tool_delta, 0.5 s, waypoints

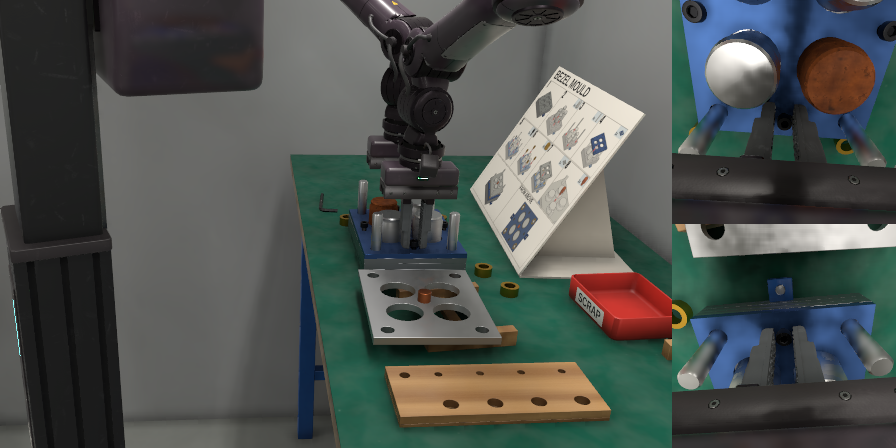R 137 435 1078, 0 100 -1, -99 -1 -10, 16. L 123 435 1228, 0 100 0, -100 0 -10, 15. Base. Camera 488, 1 36 93, 100 -4 0

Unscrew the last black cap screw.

R503500500500500500500 L491500500500500500499
